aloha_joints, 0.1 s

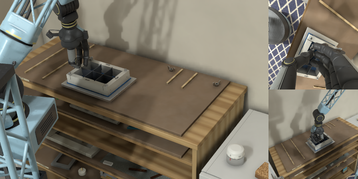R joints 42 39 50 124 -61 34 49, 627 -4 126, 15 0 -99, 99 7 15, 0, tips 0 -11 175, 30 8 177, 0 11 178, -30 1 176. Torso joints 630. Camera -851 -687 1010, 80 25 -54, 25 -97 -6
[0.725, 0.689, 0.875, 2.171, -1.064, 0.585, 0.847, 0.00, 0.000, -0.011, 0.175, 0.030, 0.008, 0.177, 0.000, 0.011, 0.178, -0.030, 0.001, 0.176, 0.630]

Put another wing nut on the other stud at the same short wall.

[0.722, 0.692, 0.872, 2.173, -1.063, 0.585, 0.847, 0.00, 0.000, -0.005, 0.172, 0.030, 0.006, 0.176, 0.000, 0.004, 0.175, -0.030, 0.002, 0.176, 0.631]
